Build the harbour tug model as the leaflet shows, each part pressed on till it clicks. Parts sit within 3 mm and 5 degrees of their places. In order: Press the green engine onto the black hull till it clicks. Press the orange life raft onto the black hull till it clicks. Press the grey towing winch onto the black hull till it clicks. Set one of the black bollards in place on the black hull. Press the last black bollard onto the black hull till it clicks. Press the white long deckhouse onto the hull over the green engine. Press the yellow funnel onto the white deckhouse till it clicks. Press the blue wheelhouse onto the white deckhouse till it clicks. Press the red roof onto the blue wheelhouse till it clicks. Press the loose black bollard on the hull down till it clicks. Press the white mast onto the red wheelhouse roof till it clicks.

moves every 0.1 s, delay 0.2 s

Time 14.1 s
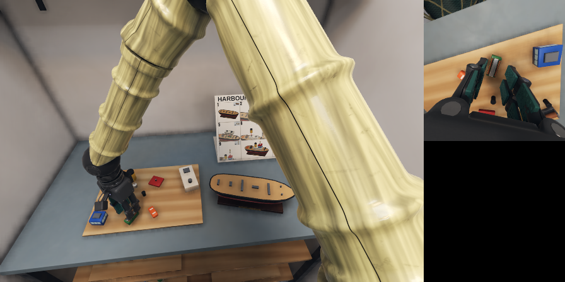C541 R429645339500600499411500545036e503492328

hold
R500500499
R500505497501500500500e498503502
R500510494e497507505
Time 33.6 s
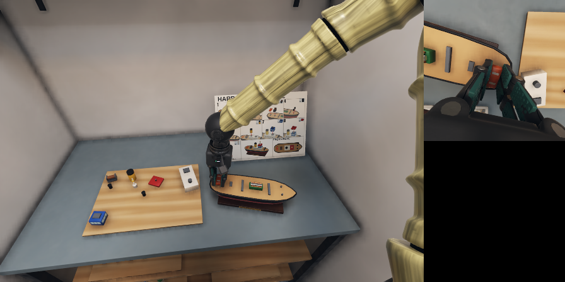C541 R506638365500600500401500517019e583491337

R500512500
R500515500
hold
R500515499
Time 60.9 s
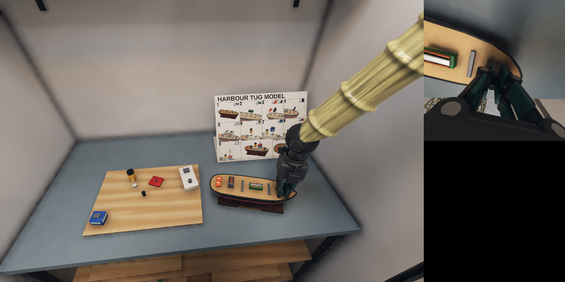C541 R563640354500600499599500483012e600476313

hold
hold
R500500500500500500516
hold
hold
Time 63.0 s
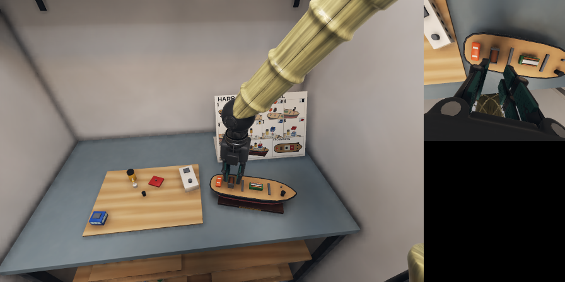C541 R515622357501600500596499471029e569467313

R450511504500505501500
R450514504500505501500e457513515
R450515504500505501500e458515515
R451516505500504501500e458516512
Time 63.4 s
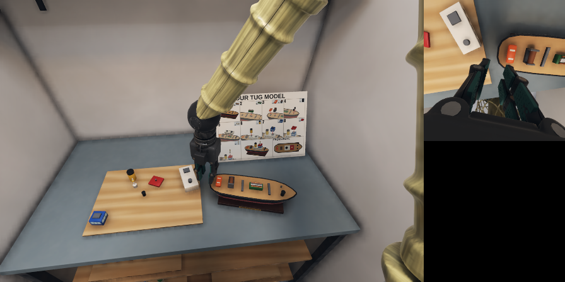C541 R493625359501600500593499464029e549469317

R451516505500504501500e458517510
R451517504501504501500e458519509
R451518504501504501500e459520508
R452519504500504501500e460522508
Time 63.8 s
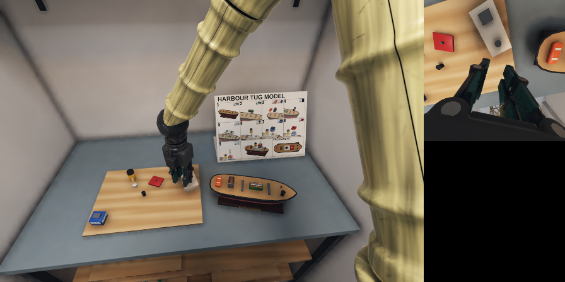C541 R472631361501600499591499458029e531476323

R452519504500504500500e461523507
R455519504501503500500
R459519503501502501500
R469516502e481520510
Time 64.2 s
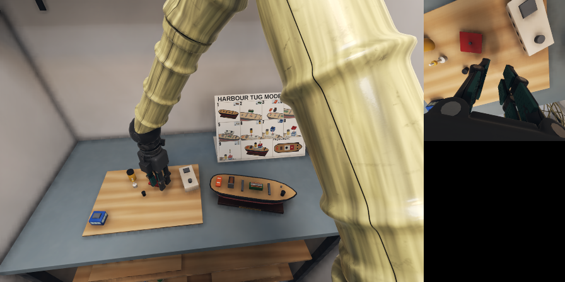C541 R450639363501600499588499452029e513486326

R480514502500501501500e494518514
R491508502e499511510
Re501503503
hold
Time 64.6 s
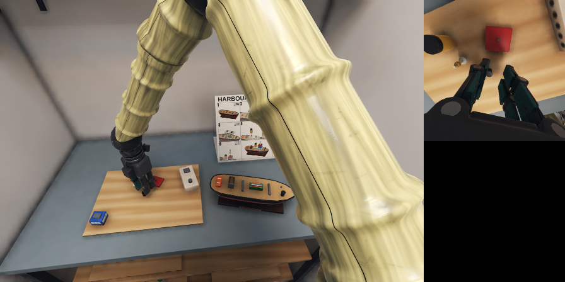C541 R437647364501600500587499450029e503495330

hold
R499508501
R498515501e498512509
R498516501e501514512
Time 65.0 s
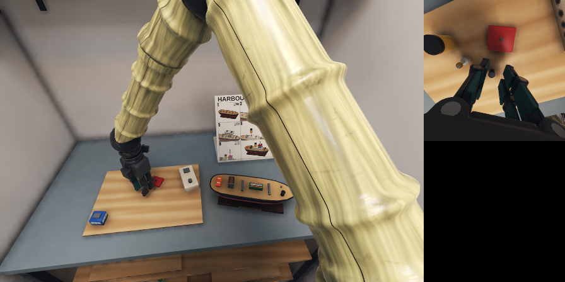C541 R436647364500600500587500450029e503495331

R499512501e502510509
R500507499e501505505
Re500501501
hold
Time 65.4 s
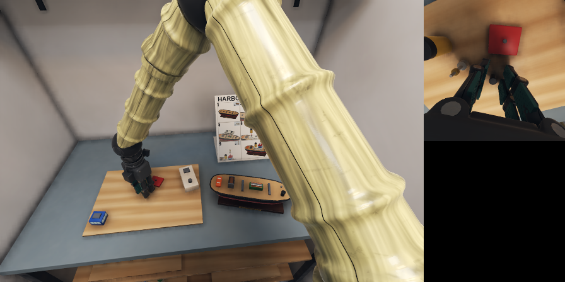C541 R435653364500600499587500450029e503501335

hold
R500500500501500500471
R500500500
R500499500
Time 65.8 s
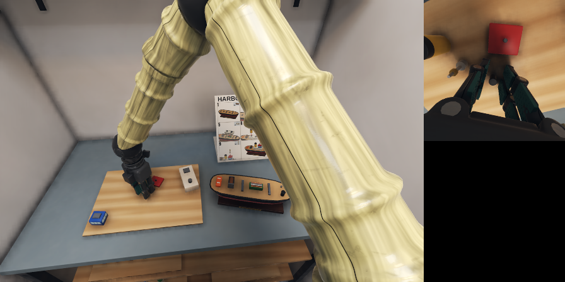C541 R435654364500600500587500450029e503501335

hold
hold
hold
hold
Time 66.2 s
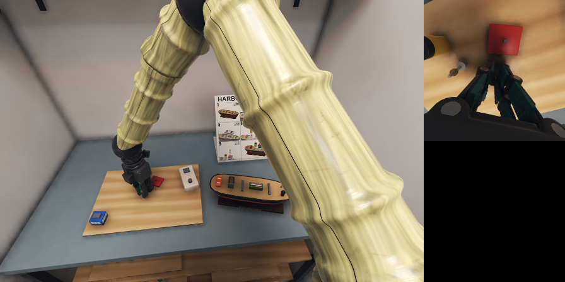C541 R435654364500600501587500450013e502500334

hold
R501490500
R504479500
R516472499500501500500e525480496
R530471499e534476496
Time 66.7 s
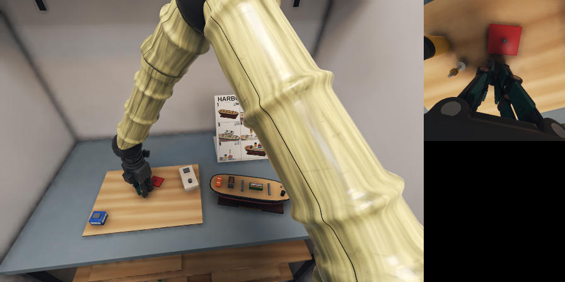C541 R436652364500600501587500450013e503499334

R541474500499501500500
R546478499499501500500
R548481499499502500500
R548481499e540479493
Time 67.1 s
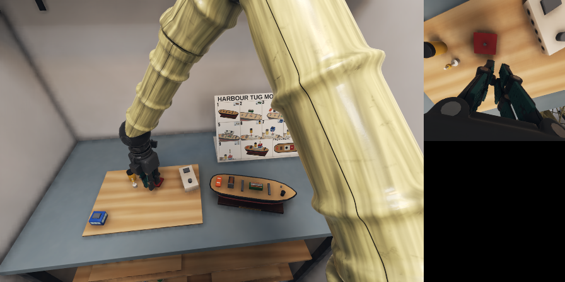C541 R447640364500600501586501449013e516489331

R549482499500502499500e541481492
R549484499500502499500
R549484499500502499500
R549484499499502499500e541485488
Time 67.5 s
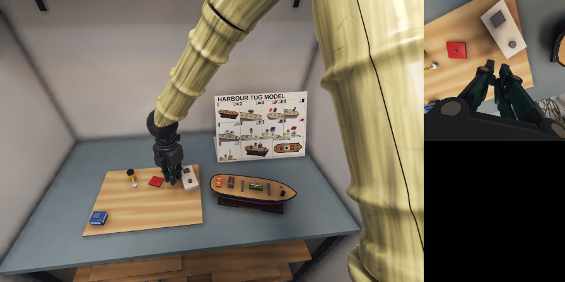C541 R468632363499600501585501447013e534480327

R550485499499503499500e543488488
R550487500e542489487
R550488500500502499500e541490485
R550489499500503499500e540491485
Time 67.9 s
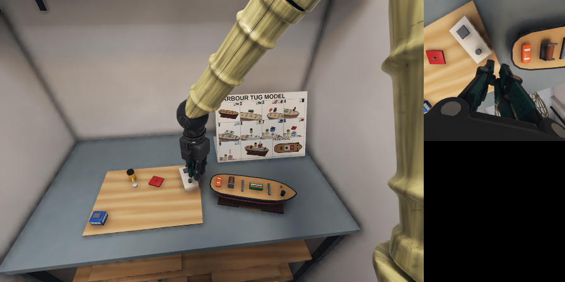C541 R490625363499600500583501444013e552473322

R551493499500503499500e539493485
R552498499500503499500e536496487
R551503499
R551504500500502499500
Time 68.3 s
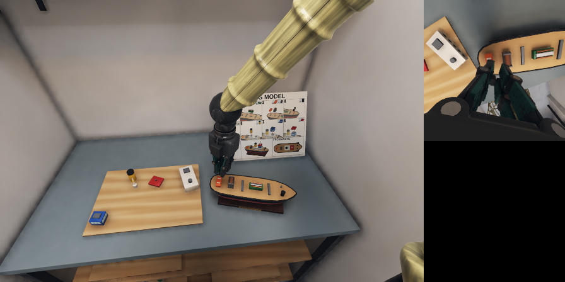C541 R512621363499600501581501441013e571469315

R551506500500502499500e533502490
R551507499500502499500
R551509499500502499500
R550510500500502499500e530506491
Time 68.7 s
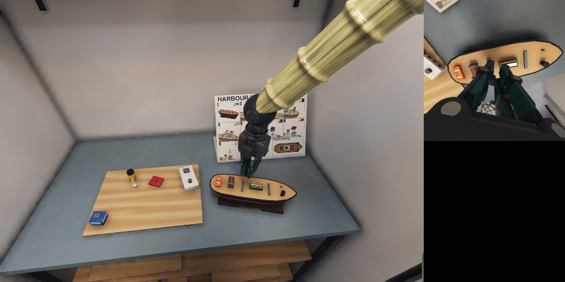C541 R535622362499600500579501438013e587469310

R547513500500502499500e529508494
R542516500
R529517500
R516515500
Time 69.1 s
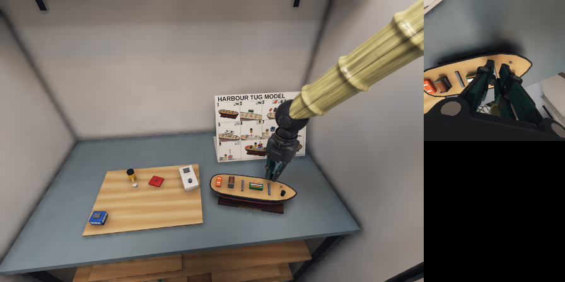C541 R556627362499600500577501436013e601472306

R506509500
R502503500
hold
hold
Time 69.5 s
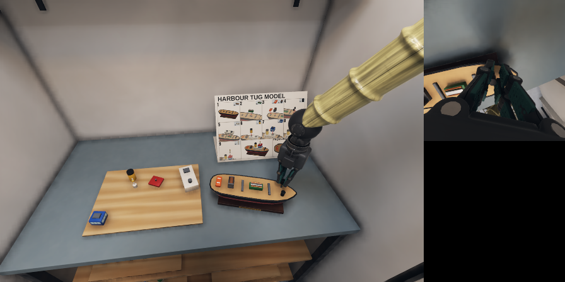C541 R565633362500600500577500436013e603474308

R499504500
R499507500
R500507500
R500505500
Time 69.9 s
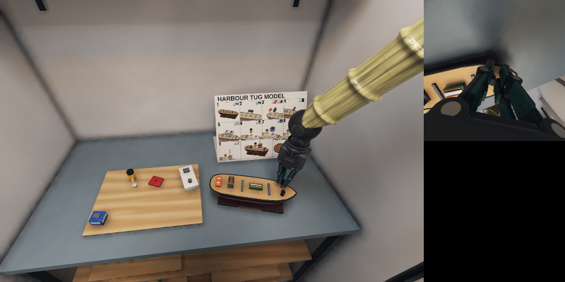C541 R565634362500600500577500436013e602475309

R499506499
R499508500e501505507
R500509500e501506508
R500508500e498504507
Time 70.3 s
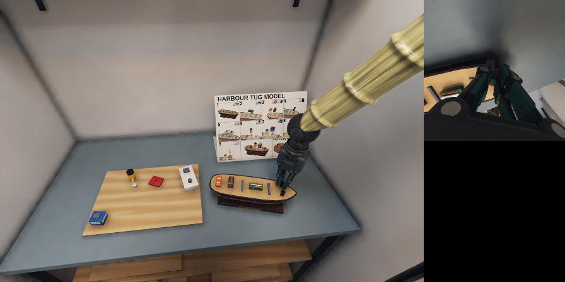C541 R565637362500600500577500436013e600476312

R500509500e494504508
R500512500e492504510
R500512500e492504510
Re492503508
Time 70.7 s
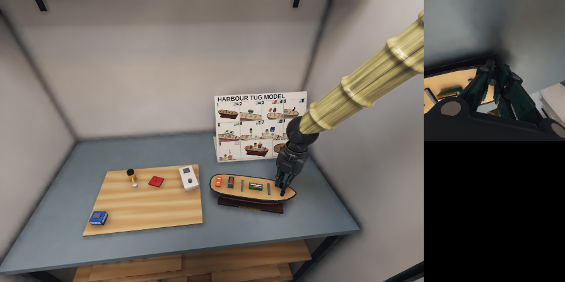C541 R565639362500600500577500436013e602477314

hold
hold
R500503500
R500499500
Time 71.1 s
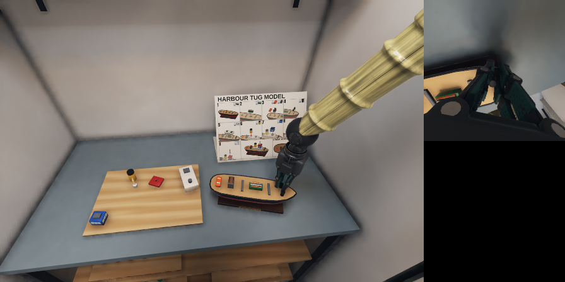C541 R565640362500600501577500436012e601478315

R500498500
hold
hold
R500499500500500500511
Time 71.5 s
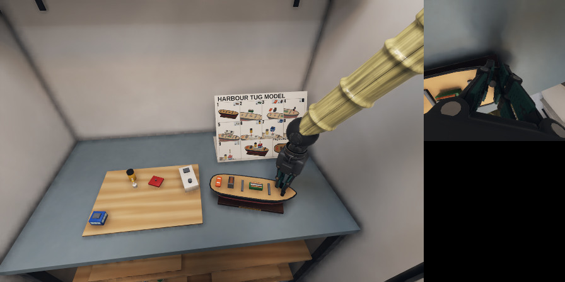C541 R565640361500600501577500436012e600477314

R500500500
hold
R499499500
R499492500
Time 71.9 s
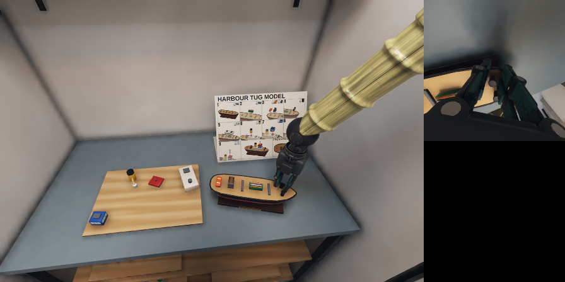C541 R565640362500600501577501436024e600477314

R500483500
R500480500
R500482499499500500500
R499489500
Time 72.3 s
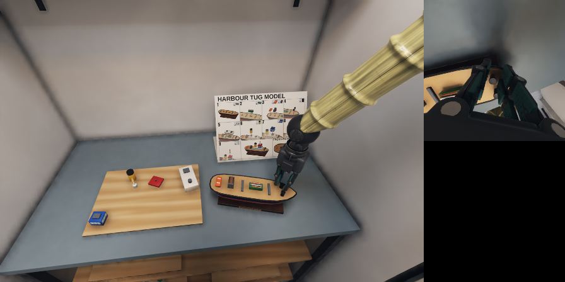C541 R565636362500600501577500436024e602476311

hold
hold
hold
hold
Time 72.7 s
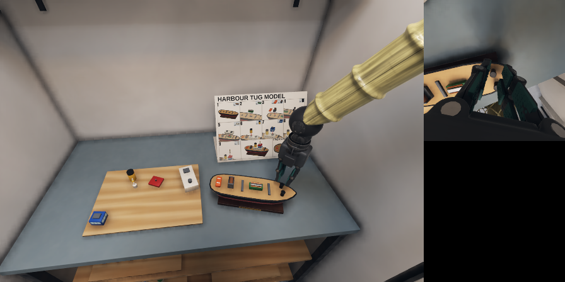C541 R565631362500600500577500436024e605474307

Re488495501
Re476490502
Re471489502
Re471490502
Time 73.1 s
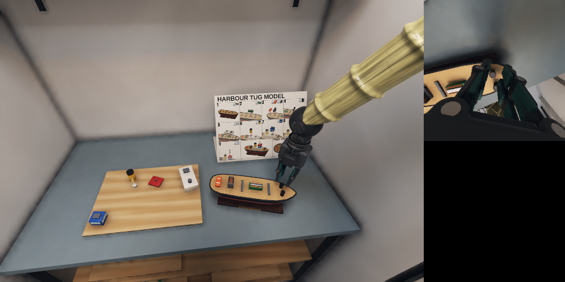C541 R565631362500600500577500436024e602473307

Re473492502
Re476493502
hold
hold
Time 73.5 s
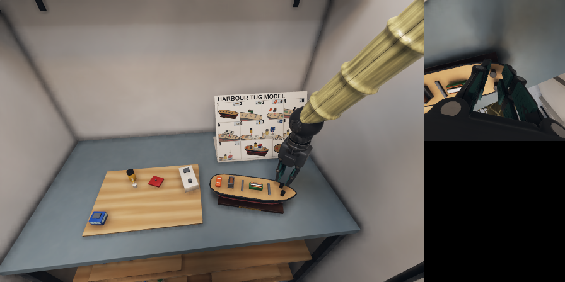C541 R565631362500600500577500436024e590469308

hold
R492495502500497500540
R481490504500494500540
R468488506500490500540
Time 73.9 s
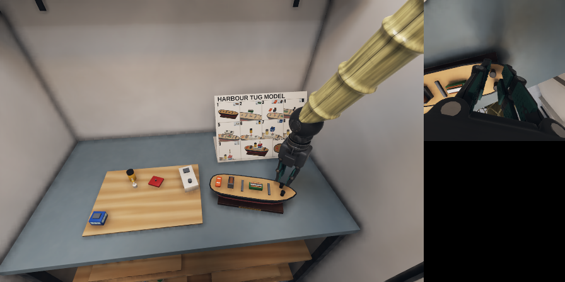C541 R565631362500600500577500436024e587468308

R459489508500487500500
R453492509500485500500
R450493509500483500500
R450494510500483501500e485505513
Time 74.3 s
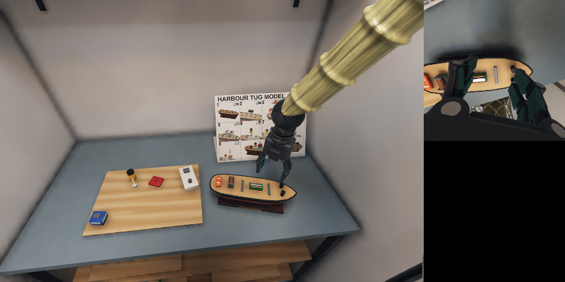C541 R550626365500600500587500450070e582467308

R450496510500484501500e486507515
R450498510500484501500e484509516
R449499510500483501500e482510517
R449501511500483501500e481512519
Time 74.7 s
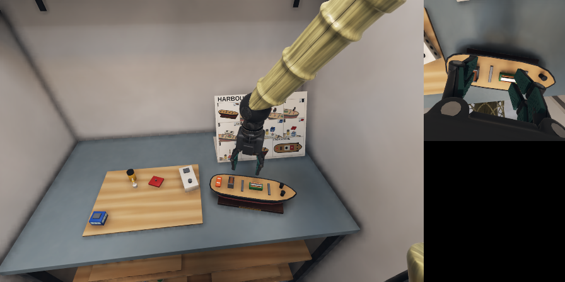C541 R528624369501600500596499473070e573468314

R450503510500484501500e479513520
R451508510500484501500e477516522
R452512510500484501500e475518524
R452517509500484501500e473521525
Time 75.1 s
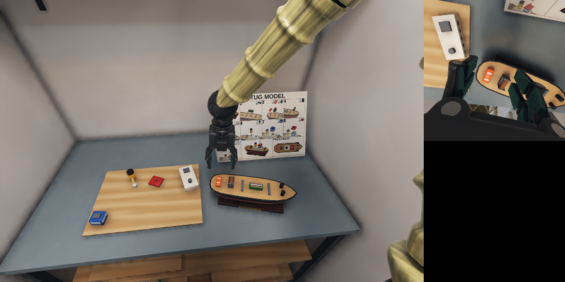C541 R506625374500600500600500498070e563473322

R454521509501485501500e472523525
R460525508501487501500e472525523
R466527507500489500500e473525521
R476525505500492500500
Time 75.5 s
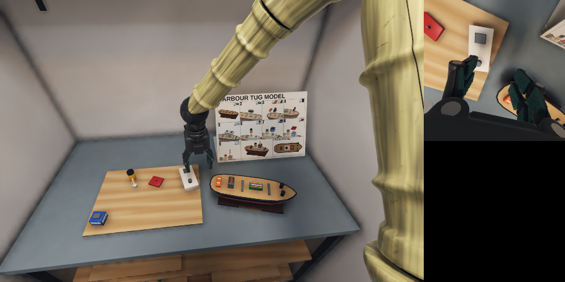C541 R485633378500600500598500522070e551482333

R485519503501495501500
R493509501501497501500
hold
R500500500
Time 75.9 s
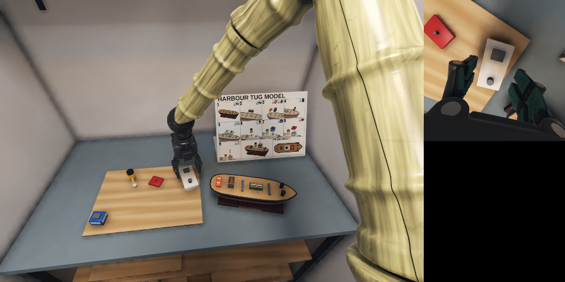C541 R476642380500600500595500532070e541491340

hold
R500501500
R501507500
R501514501
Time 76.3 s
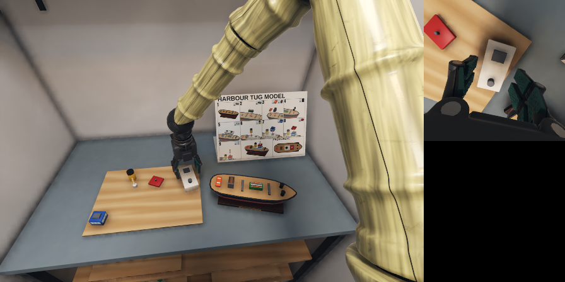C541 R476642380500600500594500533070e541491340

R500519501
R500520501
R500517500
R500511500
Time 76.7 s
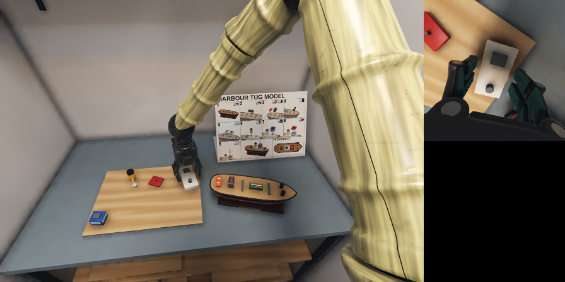C541 R476649380500600500595500533070e538494342

R500505500
R500502499
hold
hold
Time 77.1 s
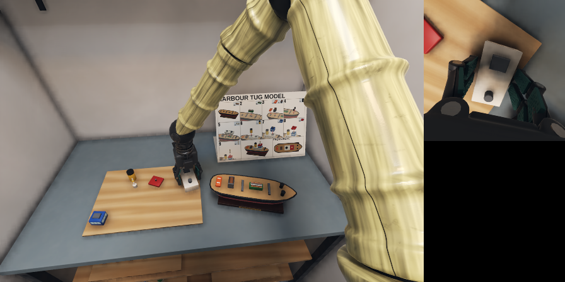C541 R476653380500600500595500533070e536497344

R500500500500500500460
R500500500500500500460
R500499500500500500460
R500499500500500500490
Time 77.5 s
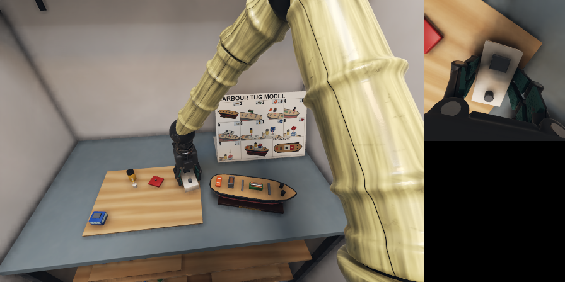C541 R476653380500600500595500533056e535497344

R500500500500500500490
R500500500500500500490
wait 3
R500489499e509496499
R501477499500502500500e514488494
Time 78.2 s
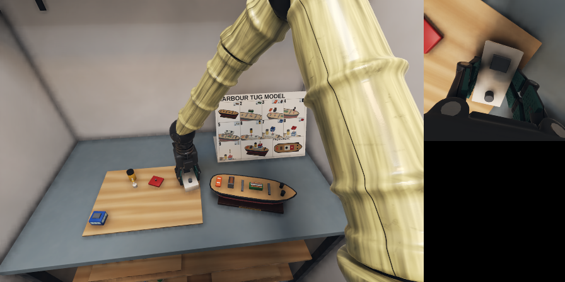C541 R476653380500600500595500533055e535497344

R507466498500507500500e517478485
R513459496499512500500
R516459494499515500500
R519463494500517500500
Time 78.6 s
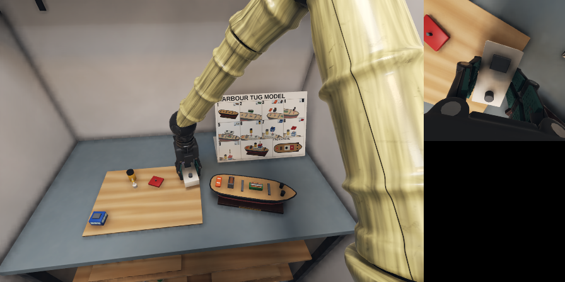C541 R478642380500600500597500526055e540492341

R519473494500517500500
R518482494499517499500
R519489494499518499500
R519492494500518500500e505487486
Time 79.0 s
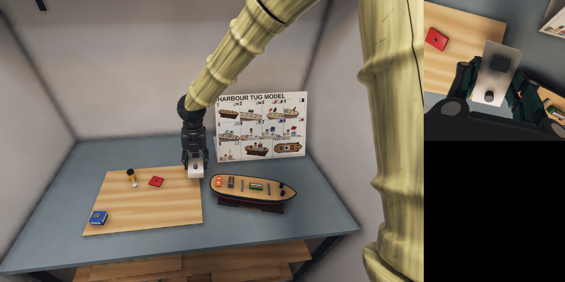C541 R486628377499600500600501501055e548480330

R519492494500517500500e505488487
R519492494500517499500e503488486
R518493494500517499500
R518494494500517500500
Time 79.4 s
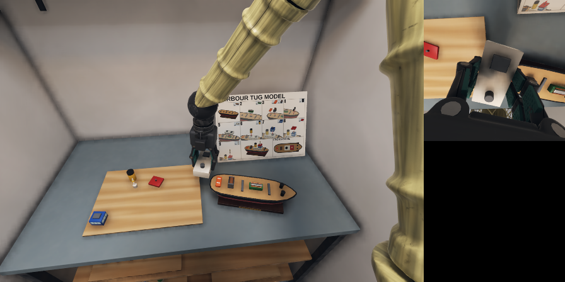C541 R494625374499600500597501474055e549474323

R519496494500518500500
R519497493500518499500
R518498494500517499500
R518499494500517500500
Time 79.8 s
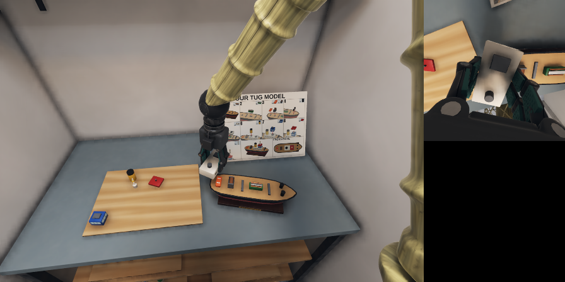C541 R503623372500600500586500449055e550469317

R519500494500517500500
R519500494500517500500
R518500494500517499500
R519500494500517499500e501495492
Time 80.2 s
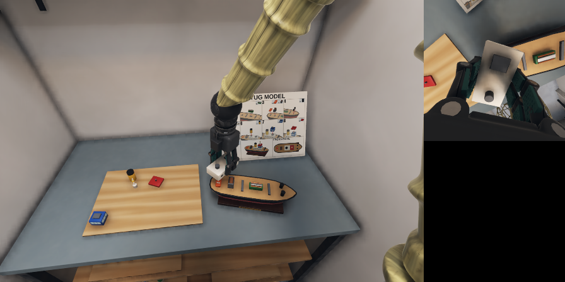C541 R511622369500600500570500429055e549466312

R519501493500517500500e502496493
R519501494500518500500e500496493
R518501494500518499500e498496494
R518502493500517499500e497497494
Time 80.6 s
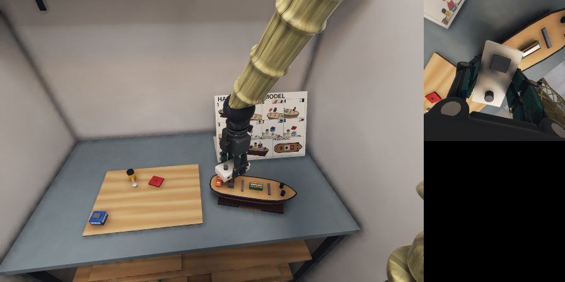C541 R519623366499600500549500413055e549464309

R519502493500517500500e497497494
R519502494500517500500
R519503494500517500500
R518504494500517499500
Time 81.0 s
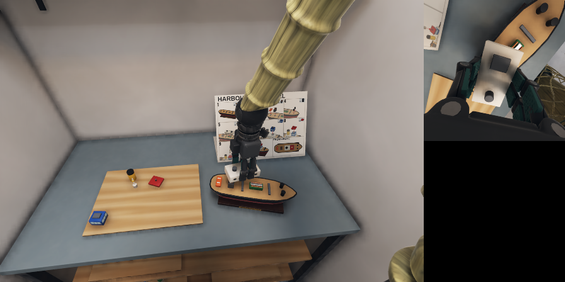C541 R528624364500600500524500403055e549462306

R518505494500517499500
R518506494500517500500
R516510495500515500500
R513512496500512500500
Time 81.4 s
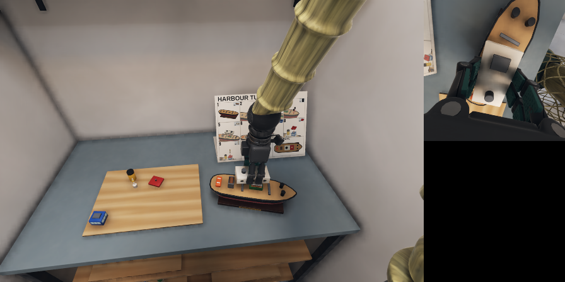C541 R536626361500600500498500400055e548462305

R507508497500507499500
hold
hold
hold
